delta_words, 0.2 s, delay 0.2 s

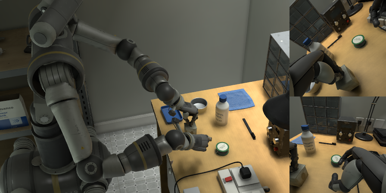R 130 1253 1166, 0 81 59, 100 0 0, 14, tips 14 21 91, 14 58 92, 5 37 62, -9 33 55, -18 32 50. L 109 1281 1292, 1 100 -6, -98 0 -18, 0, tips 11 -35 104, 18 -39 104, 4 -40 104, -8 -33 51, -18 -33 46. Camera 1352, -4 65 76, 100 6 0

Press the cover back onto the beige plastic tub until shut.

R right 1 up 2 tipaway 0 open 1t500500500i500500500m500500500r500500500l500500500 L right 1 up 8 away 2 tipaway 0 open 1t503484494i499505498m501507497r500500497l500499498
